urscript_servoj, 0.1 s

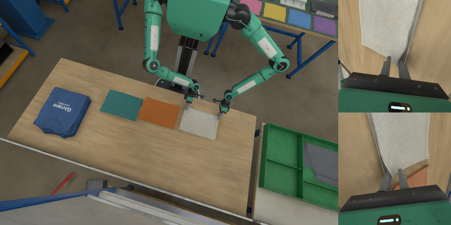R joints 50 -7 -121 76 17 -75 27, 422 137 832, 57 1 -82, 82 1 57, 20. L joints 18 64 -79 100 -13 -36 6, 421 411 830, 58 1 -81, -81 0 -58, 20. Torso joints 891. Base. Camera 1034 64 2123, -38 -4 -93, -28 96 8
servoj([0.8689, -0.1295, -2.1143, 1.3232, 0.2917, -1.3018, 0.4754]) # right
rq_move(210) # right
servoj([0.3186, 1.1210, -1.3773, 1.7375, -0.2271, -0.6214, 0.1036]) # left
rq_move(208) # left
set_torso([0.891])
set_base([0.000, 0.000, 0.0000])

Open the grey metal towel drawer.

servoj([0.8734, -0.1257, -2.1110, 1.3479, 0.2926, -1.3212, 0.4776]) # right
servoj([0.3139, 1.1331, -1.3758, 1.7578, -0.2291, -0.6293, 0.1057]) # left
set_base([0.000, 0.000, -0.0002])
